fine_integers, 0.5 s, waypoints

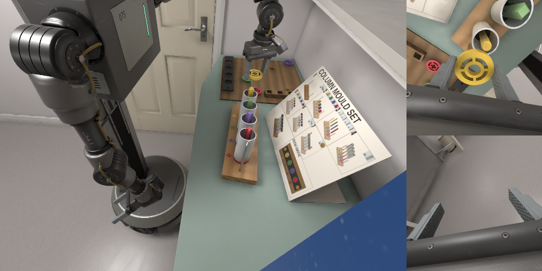R 16 -327 587, -71 -60 -37, -47 79 -39, 110. L 526 109 1089, 0 1 -100, -87 -48 0, 59. Base. Camera 447 -599 1487, -11 66 -74, 98 18 2
1595,-32693,58692,2751,-20013,7352,11000,52596,10893,108892,-26995,15908,74,5870,0,0,0

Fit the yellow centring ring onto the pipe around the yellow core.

1595,-32671,58709,2746,-20010,7357,11000,52296,7859,107223,-27042,15874,24,5219,-1,-1,3
